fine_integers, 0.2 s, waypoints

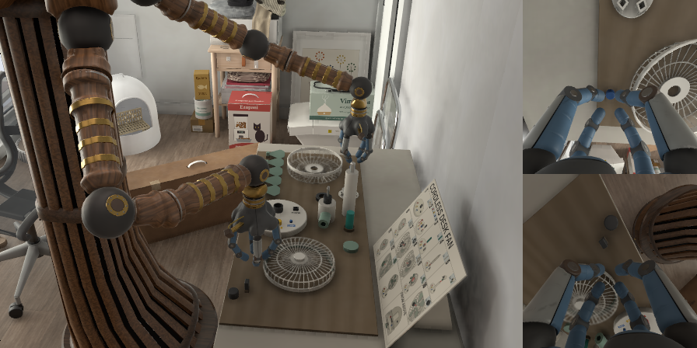R 480 -253 876, 0 0 -100, -24 97 0, 33, tips 0 -27 179, 26 0 178, 0 26 179, -27 0 178. L 791 406 848, 0 0 -100, -65 -76 0, 33, tips 0 26 179, 26 0 178, 0 -26 178, -27 0 178. Base. Camera 623 -1470 1886, -9 85 -52, 99 10 0
47988,-25316,87636,-3753,31162,69,3319,0,-2654,17902,2623,20,17832,-32,2625,17858,-2665,-28,17841,79117,40642,84821,-29452,10840,50,3328,0,2642,17876,2644,0,17836,0,-2646,17834,-2663,1,17826,0,0,0

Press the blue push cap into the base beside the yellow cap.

46361,-31109,86436,-1931,31413,40,3397,0,-2664,17903,2570,19,17786,-33,2665,17832,-2648,12,17865,79140,40659,84749,-29459,10840,49,3320,0,2665,17887,2677,0,17850,0,-2677,17848,-2696,1,17841,12,-17,-4
